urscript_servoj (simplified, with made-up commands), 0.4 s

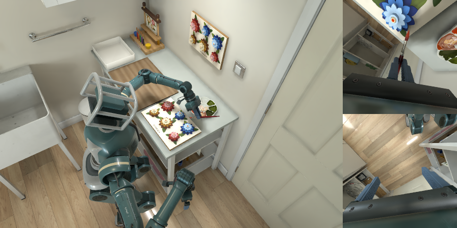R joints 107 81 -85 124 -75 105 -135, 331 -338 182, 0 1 -100, -1 100 1, 110. L joints 75 51 -69 99 90 -62 6, 549 149 129, 35 -53 -77, 65 73 -21, 9. Torso joints 308. Base. Camera 173 -734 1335, 14 61 -78, 98 -19 2
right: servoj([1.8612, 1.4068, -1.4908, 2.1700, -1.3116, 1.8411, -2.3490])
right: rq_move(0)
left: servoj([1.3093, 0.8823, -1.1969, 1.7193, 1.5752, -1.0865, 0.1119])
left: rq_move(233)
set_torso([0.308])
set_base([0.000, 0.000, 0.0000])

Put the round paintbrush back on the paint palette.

left: servoj([1.3762, 0.8187, -1.2437, 1.6154, 1.4728, -1.2085, 0.3947])
left: rq_move(255)
